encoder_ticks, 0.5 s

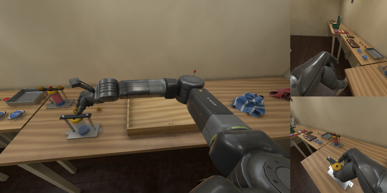R joints 82 27 -83 102 -130 50 -80, 516 74 209, 1 68 -74, 100 0 1, 13, tips 15 28 125, 15 68 125, 6 45 63, -10 43 57, -22 42 52. L joints -8 64 27 134 36 -86 109, 413 447 239, 67 -23 -71, -32 -95 0, 40, tips 15 -8 124, 15 -84 125, 6 -43 74, -10 -40 66, -21 -39 59. Torso joints 376. Base. Head -27 39. Camera 66 -35 579, 69 -35 -63, -46 -89 0
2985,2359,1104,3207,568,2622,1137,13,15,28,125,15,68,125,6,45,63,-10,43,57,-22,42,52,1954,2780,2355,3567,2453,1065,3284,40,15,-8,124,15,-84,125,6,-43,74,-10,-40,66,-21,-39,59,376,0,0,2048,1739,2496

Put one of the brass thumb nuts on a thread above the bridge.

2987,2346,1103,3201,564,2629,1142,0,16,36,122,16,60,123,6,45,63,-10,43,56,-21,42,51,1942,2768,2371,3558,2455,1074,3268,41,15,-8,124,15,-84,125,6,-43,74,-10,-40,66,-21,-39,59,376,39,-100,2143,1741,2496
